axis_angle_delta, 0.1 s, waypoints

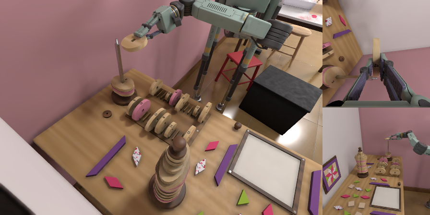R 758 -307 361, 89 -36 -28, 17 -31 94, 15. Base. Camera 1310 16 695, -61 -24 -76, -43 90 6

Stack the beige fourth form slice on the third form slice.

position: -1.7 -7.0 -0.2; rotation: -0.67 -0.48 0.56 18.3; gripper: 0.8
